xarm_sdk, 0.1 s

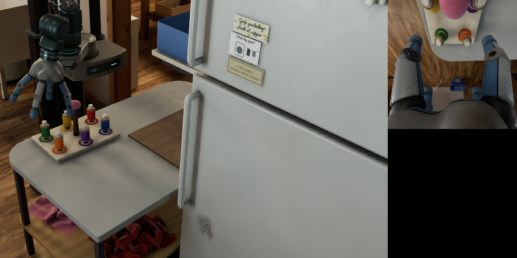R 533 -461 183, -1 -27 -96, 70 -69 19, 160, tips 0 -94 158, 93 0 158, 0 94 158, -94 0 158. Camera 1808 -1103 988, -57 62 -54, 70 71 7
arm.set_servo_cartesian([532.9, -460.6, 183.0, 168.8, 11.3, 43.5])
arm.set_gripper_position(850)
arm.move_thumb(0.0, -93.9, 157.9)
arm.move_index(93.2, 0.0, 157.8)
arm.move_middle(0.0, 94.1, 157.5)
arm.move_ring(-93.8, 0.0, 157.7)

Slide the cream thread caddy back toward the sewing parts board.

arm.set_servo_cartesian([534.0, -516.3, 167.5, 166.4, 13.0, 42.8])
arm.move_thumb(0.0, -93.7, 158.1)
arm.move_index(93.3, 0.0, 157.5)
arm.move_middle(0.0, 94.0, 157.6)
arm.move_ring(-93.7, 0.0, 157.7)
